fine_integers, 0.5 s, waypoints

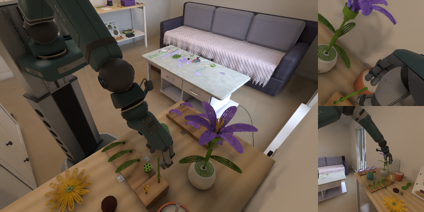R 704 -189 1048, -1 0 -100, 95 -30 -1, 30, tips 15 24 125, 21 69 125, 4 69 125. Base. Camera 823 -403 1443, -35 66 -66, 88 47 -1
70445,-18879,104785,-25304,-18534,73,3023,1503,2378,12463,2111,6889,12520,400,6913,12529,0,0,0

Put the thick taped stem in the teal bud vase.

70432,-18879,103042,-25383,-18592,-43,2772,1501,2679,12463,2110,6692,12519,400,6667,12528,22,0,0
